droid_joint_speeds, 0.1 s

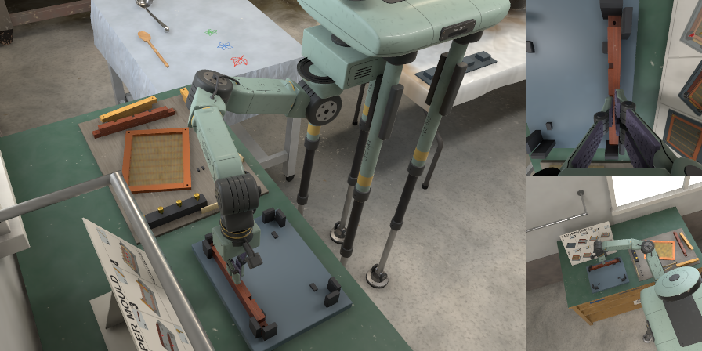R joints 5 112 -90 82 -68 93 -12, 671 352 86, 0 0 -100, 100 0 0, 1. Torso joints 570. Base. Camera 963 899 990, -38 -60 -70, -86 50 4

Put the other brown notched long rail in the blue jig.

[-0.03, 0.09, 0.07, -0.11, 0.07, 0.12, -0.04, 0.76, 0.000, 0.000, 0.000, 0.00]
